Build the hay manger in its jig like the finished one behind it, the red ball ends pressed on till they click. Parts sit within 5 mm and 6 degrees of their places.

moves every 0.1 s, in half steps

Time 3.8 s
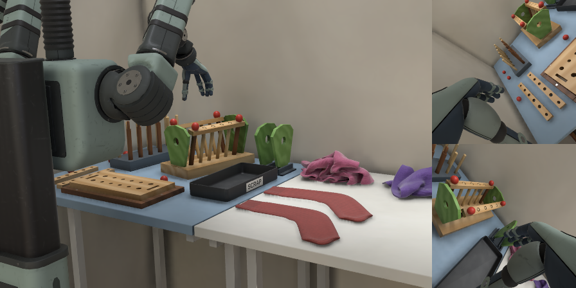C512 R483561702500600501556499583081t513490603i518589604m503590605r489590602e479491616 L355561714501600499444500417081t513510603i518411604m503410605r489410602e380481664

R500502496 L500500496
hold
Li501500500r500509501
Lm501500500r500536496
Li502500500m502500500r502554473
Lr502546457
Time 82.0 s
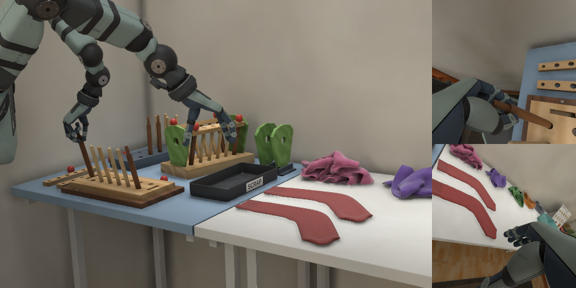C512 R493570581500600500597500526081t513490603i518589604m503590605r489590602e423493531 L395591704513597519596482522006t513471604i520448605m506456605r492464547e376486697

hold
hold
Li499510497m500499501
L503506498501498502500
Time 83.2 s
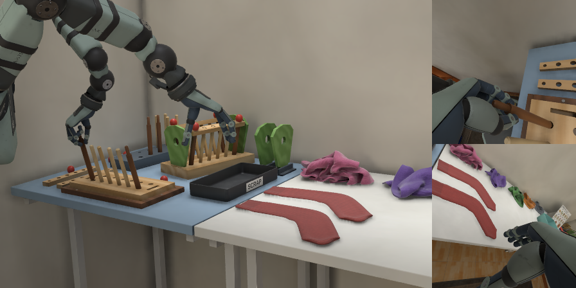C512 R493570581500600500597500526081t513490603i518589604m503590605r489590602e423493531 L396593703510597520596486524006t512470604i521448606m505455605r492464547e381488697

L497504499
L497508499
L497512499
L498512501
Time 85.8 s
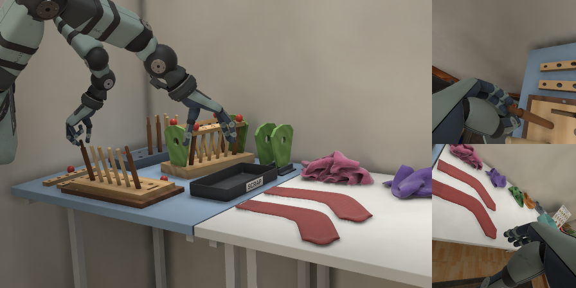C512 R493570581500600500597500526081t513490603i518589604m503590605r489590602e423493531 L396591703508598520596487524021t513477605i521441605m505446605r492465549e381488696

L488448494500504500500t500511500i499490500m500486500r500502507
L485472520496520505500i500494500
L484504550495536511500t500504500i500498500r500500503
L487536570494546512500r500500502
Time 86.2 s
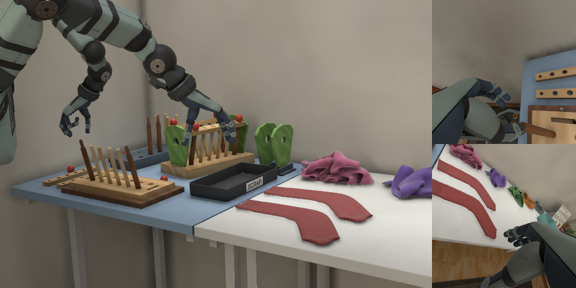C512 R493570580500600500597499526081t513490603i518589604m503590605r489590602e423493531 L393586707507598517599491510039t513486605i520434605m505435605r492466554e379484691

L487558580492550513500
L485566581491552511500
L485566581492552510500
L484566579493550507500
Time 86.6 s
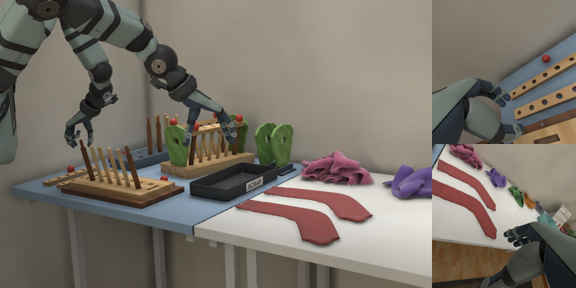C512 R493570581500600500597500526081t513490603i518589604m503590605r489590602e423493531 L391601727503600507595499468039t513487605i520435605m505435605r492467555e389493695

L486568578492550506500
L489570568492546506500
L490570556493536505500
L493562532496522501500
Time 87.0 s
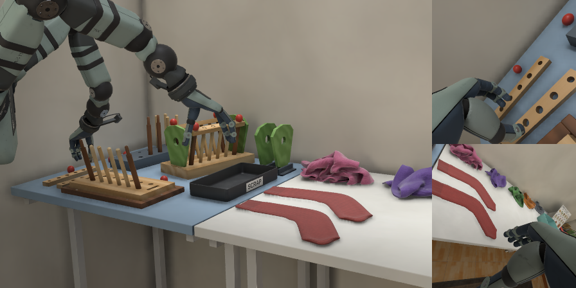C512 R493570581500600500597500526081t513490603i518589604m503590605r489590602e423493531 L388616740500600500581500441039t513486605i520435605m505435605r492467555e395505703

L495548511
L497526499
hold
hold
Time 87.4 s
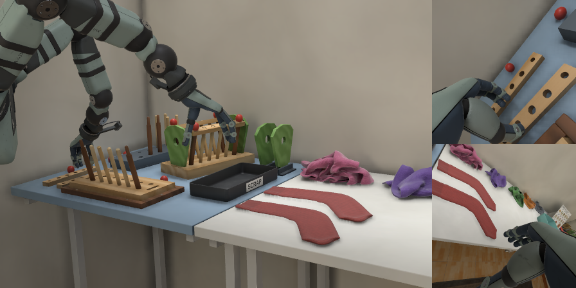C512 R493570581500600500597500526081t513490603i518589604m503590605r489590602e423493531 L388621741501600500580499440039t513486605i520435605m505435605r492467555e397510705

hold
hold
hold
L502514499501500502500
L503528498
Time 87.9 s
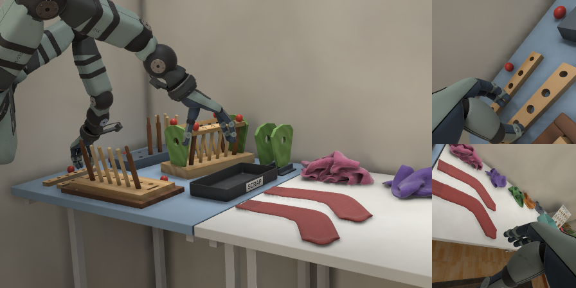C512 R493570581500600500597500526081t513490603i518589604m503590605r489590602e423493531 L389622741500600500580500440039t513486605i520435605m505435605r492467555e398511705

L502534499
L500534500
L499532498
L499526498500500500500
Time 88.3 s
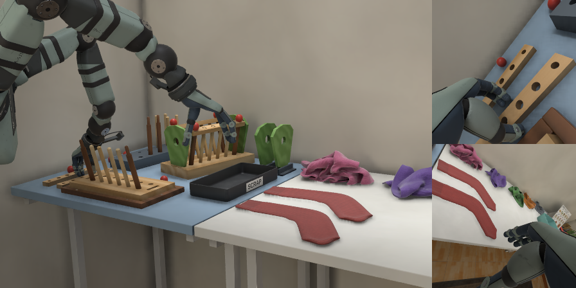C512 R493570581500600500597500526081t513490603i518589604m503590605r489590602e423493531 L389628741500600500580500440039t513486605i520435605m505435605r492467555e401517706

L499516498
hold
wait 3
Lt500498500i500502500m500502500
Lt500495500i500505500m500505500
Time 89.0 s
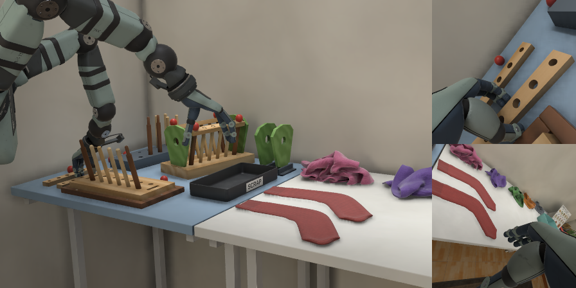C512 R493570581500600500597500526081t513490603i518589604m503590605r489590602e423493531 L389630741500600500580500440038t513486605i520435605m505435605r492467555e401519707

Lt500495500m500505500
Lt500495500i500505500m500505500
Lt500495500i500505500m500505500
Lt500496500i500505500m500505500
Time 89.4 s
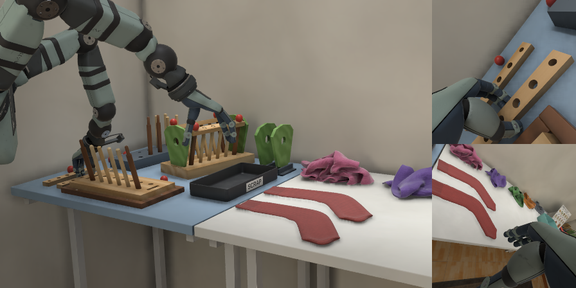C512 R493570581500600500597500526081t513490603i518589604m503590605r489590602e423493531 L389630741500600500580500440027t513480605i520441605m505441605r492467555e401519707

Lt500498500i500505500m500506500
Lt500497499i500501500m500502499
Lt501491498i499502499m500502498r500499498
Lt501487497i499503499m500503498r500500497
Lt501489497
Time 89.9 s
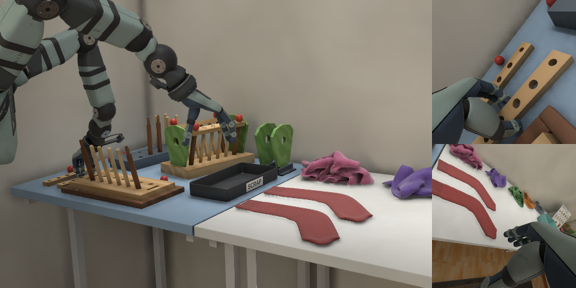C512 R493570581500600500597500526081t513490603i518589604m503590605r489590602e423493531 L389630741500600500580500440024t513479605i520442605m506442605r492466554e401519707

Lt500489498i499505499m499506499r500500498
Lt500490498i499506499r500500498
Lr500500498
Lm500506498r500500498
hold
Li500505499m500505498r500500498
hold
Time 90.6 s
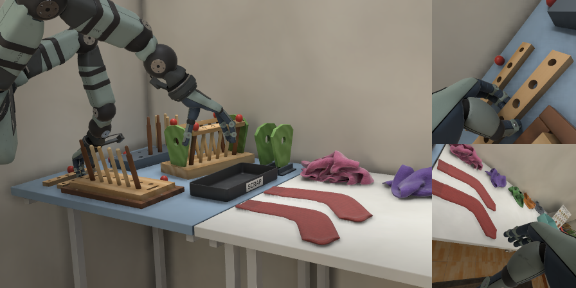C512 R493570581500600500597500526081t513490603i518589604m503590605r489590602e423493531 L389630741499600500580500440024t513479605i520443605m505443605r492466550e401519707

hold
L499480498r500499498
L499456498
L499430498500502500500
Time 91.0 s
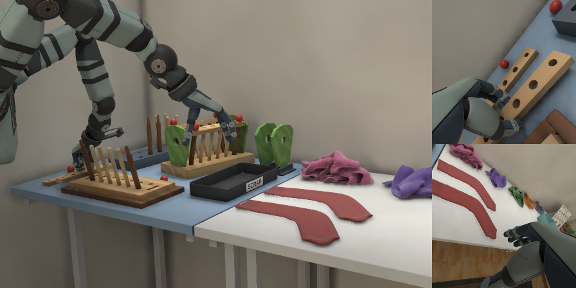C512 R493570581500600500597500526081t513490603i518589604m503590605r489590602e423493531 L389624741500600500580500440024t512479605i520443606m505443605r492465548e400515706

L502410496500506500500
L510398493500520500500r500499499
L516398489502534499500
L522412487503548501500
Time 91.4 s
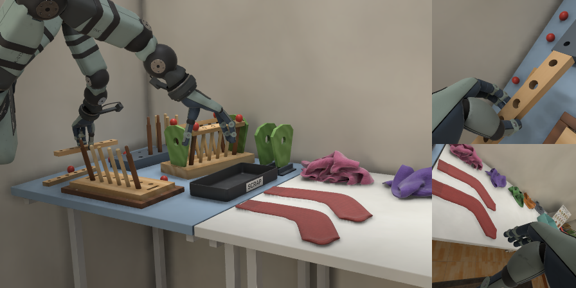C512 R493570581500600500597500526081t513490603i518589604m503590605r489590602e423493531 L392602739500600501567500426024t512479605i520443606m505443605r492464547e392496697

L526430485503558501500
L530450484503562501500
L530464484504562499500
L530474484504562499500
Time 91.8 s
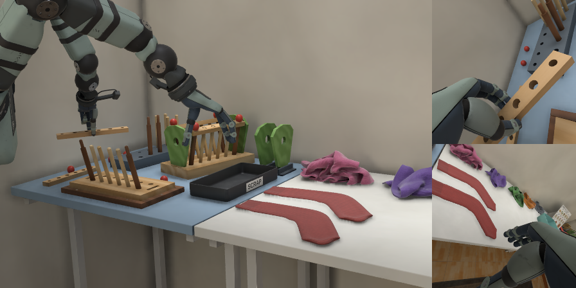C512 R493570581500600500597500526081t513490603i518589604m503590605r489590602e423493531 L399591736501600503526503403024t512479605i520443606m505443605r492464547e384485688

L530480484503562501500
L530486484503562501500
L530490484504562499500
L527494483506562501500e444488524
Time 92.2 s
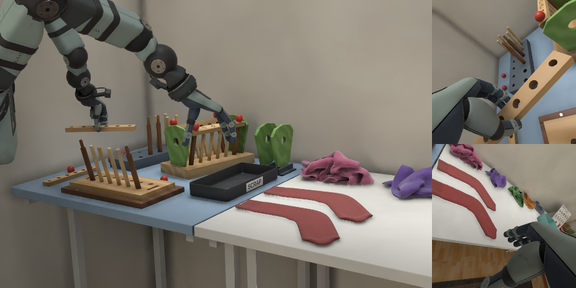C512 R493570581500600500597500526081t513490603i518589604m503590605r489590602e423493531 L405588733503600505485505401024t512479605i520443606m505443605r492464547e376481687

L527496483504562502500
L525496483504562502500e442494526
L522496482505562504500e460492506
L522496480507562503500e473492497
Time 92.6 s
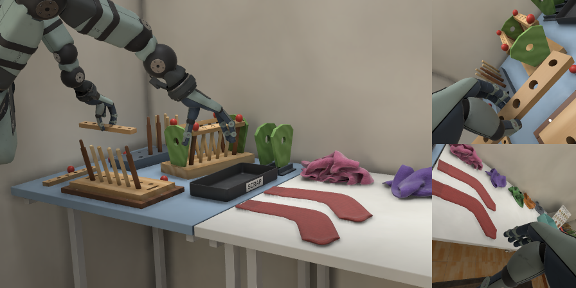C512 R493570581500600500597500526081t513490603i518589604m503590605r489590602e423493531 L412587729504600507437508423024t512479605i520443606m505443605r492464547e365480693

L522494480507564503500e479494495
L517494479505564504500e488496496
L514496478505562504500e499498496
L513496476508562504500e511500492
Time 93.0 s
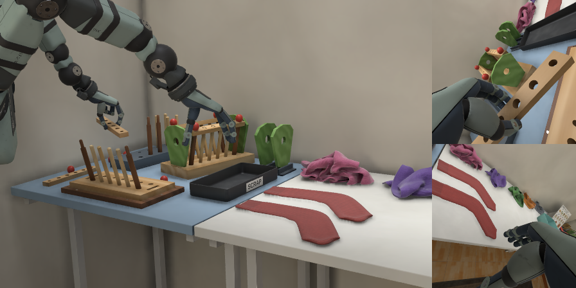C512 R493570581500600500597500526081t513490603i518589604m503590605r489590602e423493531 L416586724506599509409509460024t512479605i520443606m505443605r492464547e363479693

L515496475508564504500e522502490
L511496473508564504500e535502488
L508494473508562504500e545504484
L507494471506562505500e552508481
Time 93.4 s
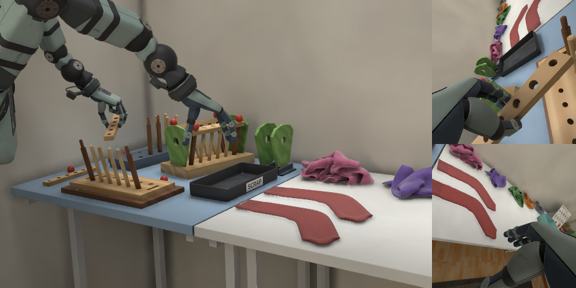C512 R493570581500600500597500526081t513490603i518589604m503590605r489590602e423493531 L418584719507599512400506507024t512479605i520443606m505443605r492464547e371480691

L504496471506562505500e543510485
L501496470506562505500e521506492
L500496468507562507500
L496496466509562506500
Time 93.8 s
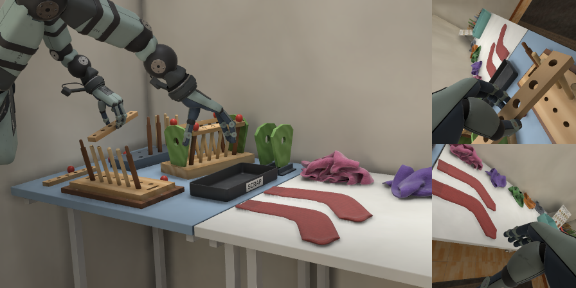C512 R493570581500600500597500526081t513490603i518589604m503590605r489590602e423493531 L419583713509599514412501547024t512479605i520443606m505443605r492464547e377482689

L493496466509562506500
L493494466507560507500
L493494466508560509500
L490496465510560508500
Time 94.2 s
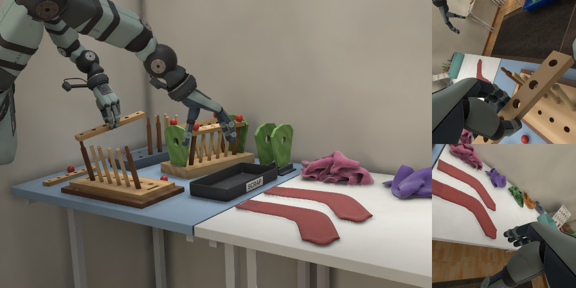C512 R493570581500600500597500526081t513490603i518589604m503590605r489590602e423493531 L418581706510598516442493581024t512479605i520443606m505443605r492464547e380482686

L487496463508560509500
L487494463508562509500
L489494464510562508500
L489496464511560509500
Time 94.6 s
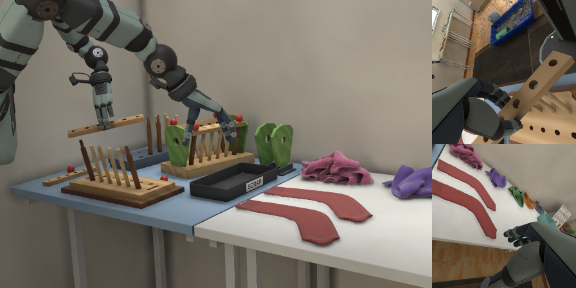C512 R493570581500600500597500526081t513490603i518589604m503590605r489590602e423493531 L416580699513598518486484598024t512479605i520443606m505443605r492464547e386482678

L488496465510560510500
L487496463510560510500
L488498465511560509500
L489504466511558509500
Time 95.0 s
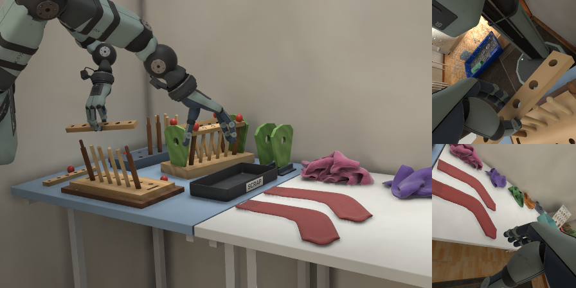C512 R493570581500600500597500526081t513490603i518589604m503590605r489590602e423493531 L413579690514597520537476590024t512479605i520443606m505443605r492464547e391483664

L492512471510552510500e518512441
L497528485507534507500e516512474
L500540500502516503500e515510507
L499530506e507504514
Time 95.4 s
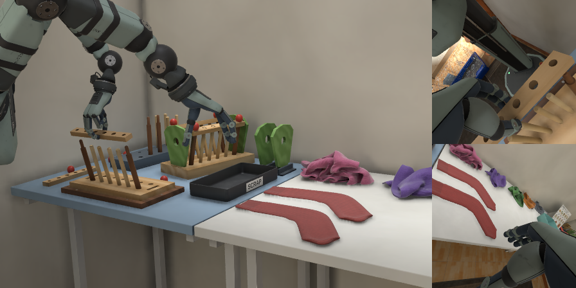C512 R493570580500600500597500526081t513490603i518589604m503590605r489590602e423493531 L413584687514597521557475578024t512479605i520443606m505443605r492464547e396486657

hold
hold
L497500499
hold
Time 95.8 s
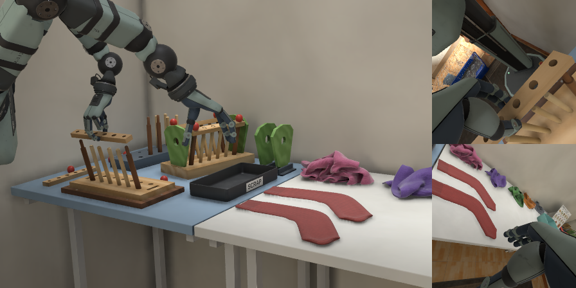C512 R493570581500600500597500526081t513490603i518589604m503590605r489590602e423493531 L413585688515597521557475578024t512479605i520443606m505443605r492464547e396487658

L498510504501500502500
L497518507
L499514506501500502500
hold
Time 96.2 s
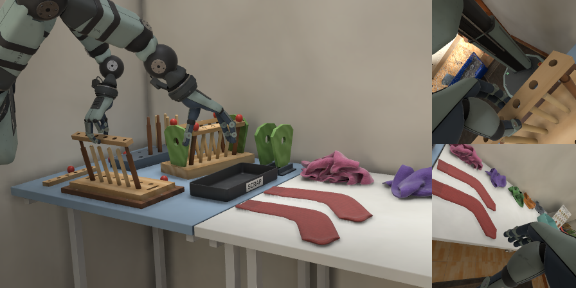C512 R493570581500600500597500526081t513490603i518589604m503590605r489590602e423493531 L413588689513597521557475578024t512479605i520443606m505443605r492464547e398488659

hold
hold
hold
hold
L498504501499502498500
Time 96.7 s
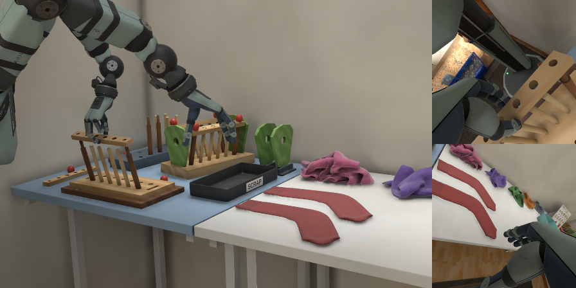C512 R493570581500600500597500526081t513490603i518589604m503590605r489590602e423493531 L413588689513597522557475578024t512479605i520443606m505443605r492464547e398488659

L498508504
L498510504
L498508501
L498508501498500501500
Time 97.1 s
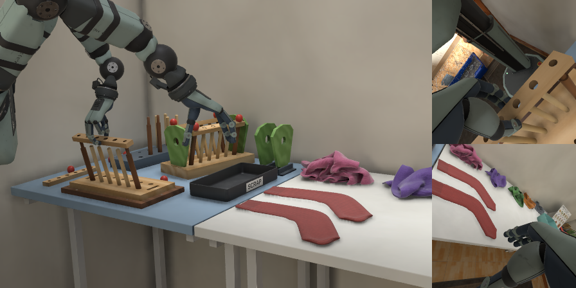C512 R493570581500600500597500526081t513490603i518589604m503590605r489590602e423493531 L413589689514597521558475578024t512479605i520443606m505443605r492464547e399489660

L498510501
L498510501
L498508501
L498508501
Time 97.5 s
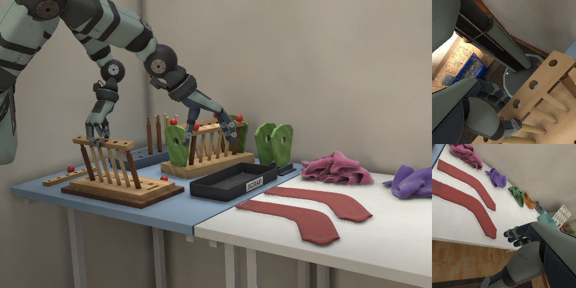C512 R493570581500600500597500526081t513490603i518589604m503590605r489590602e423493531 L413590689513597520558476578024t512479605i520443606m505443605r492464547e400490661

L498508501
hold
L498502501
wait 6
L496502501
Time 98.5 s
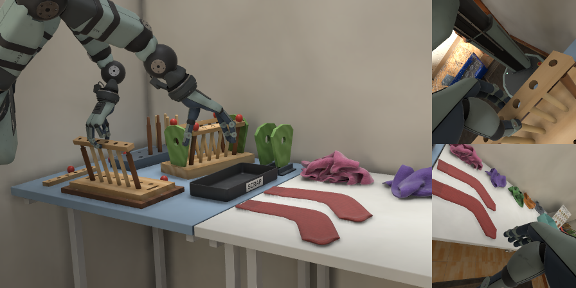C512 R493570581500600500597500526081t513490603i518589604m503590605r489590602e423493531 L414591690513597520558476578024t512479605i520443606m505443605r492464547e400490661

hold
hold
hold
L499502498502498499500
L500502500
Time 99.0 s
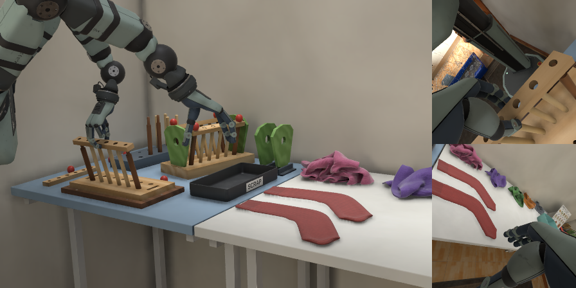C512 R493570581500600500597500526081t513490603i518589604m503590605r489590602e423493531 L413591690513597521558476578024t512479605i520443606m505443605r492464547e400490661

L500506500
L501510502
L499510503
L499510503
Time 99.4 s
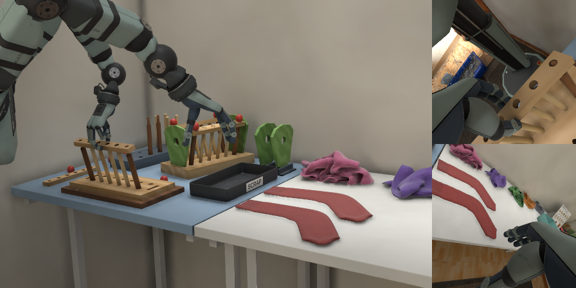C512 R493570581500600500597500526081t513490603i518589604m503590605r489590602e423493531 L414593690514597521557475578024t512479605i520443606m505443605r492464547e401491661

L499512503
L499512503
L499512503
L499510503
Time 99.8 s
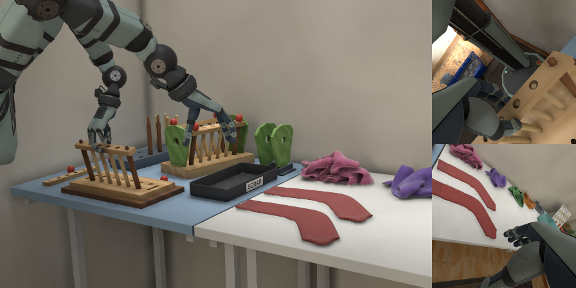C512 R493570581500600500597500526081t513490603i518589604m503590605r489590602e423493531 L414595690514597521557475578024t512479605i520443606m505443605r492464547e402493662

L498508501
hold
hold
L498504501
hold
